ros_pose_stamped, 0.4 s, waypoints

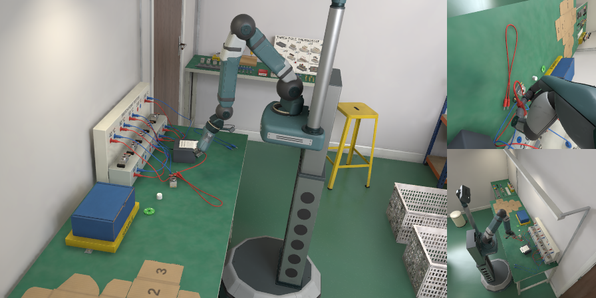R 423 136 935, 53 -40 -75, 11 91 -41, 0, tips 18 34 106, 19 54 108, 7 45 63. Base. Camera 31 1718 1824, 15 -87 -47, -97 -21 8
pose: {position: {x: 0.4228, y: 0.1362, z: 0.9350}, orientation: {x: -0.007, y: 0.935, z: -0.216, w: 0.280}}
gripper: {position: 0.0000}
thumb: {thumb_x: 0.0181, thumb_y: 0.0343, thumb_z: 0.1056}
index: {index_x: 0.0188, index_y: 0.0539, index_z: 0.1081}
middle: {middle_x: 0.0066, middle_y: 0.0446, middle_z: 0.0634}
base: {forward: 0.0000, left: 0.0000, turn_left: 0.000}

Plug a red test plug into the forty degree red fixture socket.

pose: {position: {x: 0.4857, y: 0.1293, z: 1.0250}, orientation: {x: -0.159, y: 0.907, z: -0.275, w: 0.277}}
gripper: {position: 0.0003}
thumb: {thumb_x: 0.0210, thumb_y: 0.0566, thumb_z: 0.0905}
index: {index_x: 0.0250, index_y: 0.0292, index_z: 0.0872}
middle: {middle_x: 0.0063, middle_y: 0.0441, middle_z: 0.0632}
base: {forward: -0.0002, left: 0.0000, turn_left: 0.000}
